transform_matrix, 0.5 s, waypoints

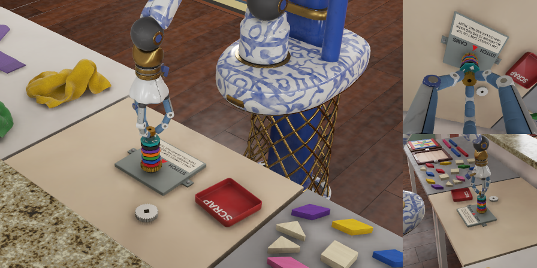R 524 9 136, 1 0 -100, 15 99 1, 22, tips 0 -20 146, 16 10 146, -16 9 145. Base. Camera 1387 925 980, -62 -54 -56, -66 75 2
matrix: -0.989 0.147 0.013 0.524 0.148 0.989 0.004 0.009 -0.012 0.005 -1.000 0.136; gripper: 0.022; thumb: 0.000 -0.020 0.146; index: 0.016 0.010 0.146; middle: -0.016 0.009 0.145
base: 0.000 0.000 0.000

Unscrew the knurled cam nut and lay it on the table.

matrix: -1.000 -0.005 0.011 0.524 -0.005 1.000 0.006 0.009 -0.011 0.006 -1.000 0.140; gripper: 0.007; thumb: 0.000 -0.007 0.140; index: -0.003 -0.001 0.134; middle: 0.002 -0.001 0.135
